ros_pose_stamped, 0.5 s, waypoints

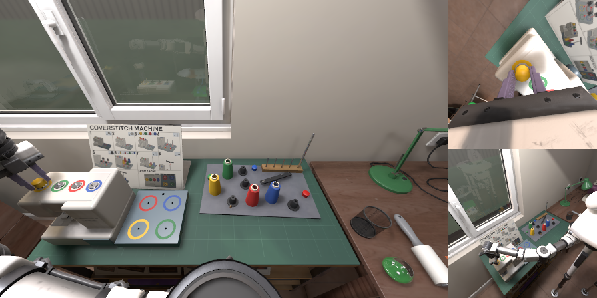R 563 585 242, 0 -1 -100, 86 -51 0, 30. Base. Head 0 42. Camera 254 0 659, 74 0 -67, 0 -100 0
pose: {position: {x: 0.5628, y: 0.5853, z: 0.2422}, orientation: {x: 0.868, y: 0.496, z: -0.004, w: 0.003}}
gripper: {position: 0.0299}
base: {forward: 0.0000, left: 0.0000, turn_left: 0.000}
head: {pan: 0.001, tilt: 0.732}

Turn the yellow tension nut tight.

pose: {position: {x: 0.5624, y: 0.5861, z: 0.2434}, orientation: {x: 0.780, y: 0.626, z: 0.000, w: 0.005}}
gripper: {position: 0.0363}
base: {forward: -0.0002, left: -0.0002, turn_left: 0.000}
